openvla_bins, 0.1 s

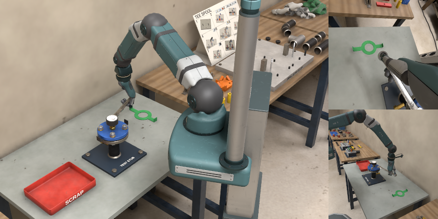R -208 -31 2195, -60 63 49, 79 55 27, 0, tips 65 95 80, 23 63 92, 5 57 94. Base. Camera 1333, 0 -83 -55

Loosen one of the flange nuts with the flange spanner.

117 128 126 127 112 117 0 128 128 128 128 128 128 128 128 128 128 128 128
